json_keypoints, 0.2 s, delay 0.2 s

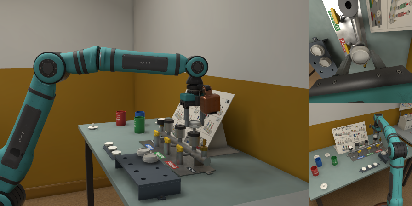R 822 -183 160, -1 0 -100, 99 12 -1, 57. Camera 380 -1315 439, 24 96 -16, 97 -24 0
{"arm": {"points": [823.1, -183.7, 280.0, 784.4, -188.1, 160.2, 860.3, -178.5, 159.8]}}

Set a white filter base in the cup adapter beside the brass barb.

{"arm": {"points": [823.1, -183.1, 267.7, 787.2, -187.2, 147.9, 857.5, -178.3, 147.5]}}
